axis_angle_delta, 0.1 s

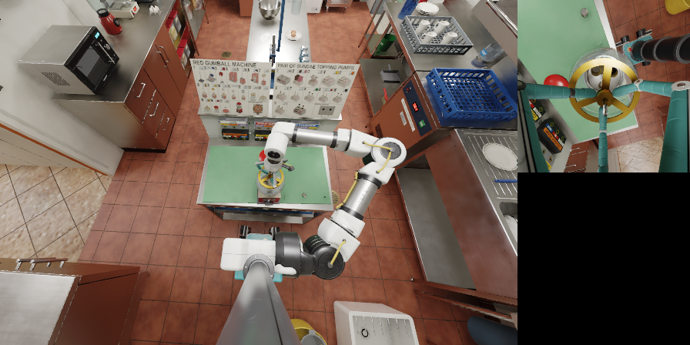R 378 -45 1189, -1 0 -100, -64 77 1, 31, tips 0 -21 165, 19 12 167, -20 10 167. Base. Camera 35 -3 2026, 40 3 -92, 6 -100 0

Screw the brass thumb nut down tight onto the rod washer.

position: 0.0 0.1 0.0; rotation: 0.00 0.00 1.00 40.0; gripper: 3.3; thumb: 0.0 -0.2 0.1; index: 0.0 0.0 0.0; middle: -0.1 0.1 0.0
base: 0.0 0.0 0.0
